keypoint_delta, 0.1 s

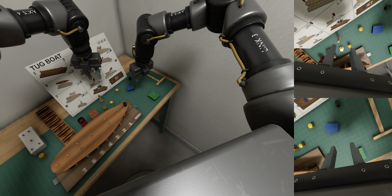R -40 471 508, -14 97 20, 81 0 58, 36. L -259 415 458, 0 100 6, 100 0 10, 36. Base. Camera 599, 0 79 61, 100 0 0

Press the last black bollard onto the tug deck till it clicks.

R475531542487493514487493515 L491487496502500487502501488 B500500500
